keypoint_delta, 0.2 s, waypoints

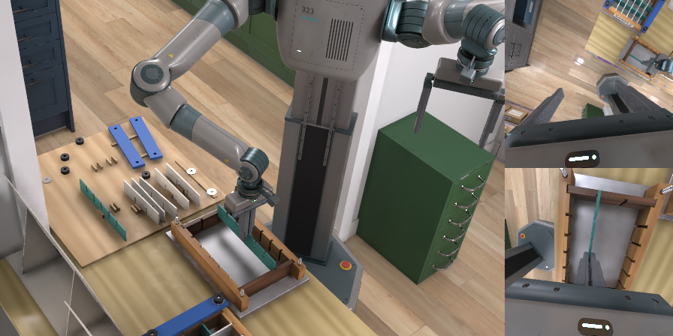R 79 1380 1334, 0 100 1, -80 0 -60, 3. L 488 867 1170, 0 100 0, -96 0 28, 128. Base. Camera 2320, 5 65 76, 100 -7 0

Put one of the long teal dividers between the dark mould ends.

R501529501495500494502499499 L499500500501500500501500500 B500499500
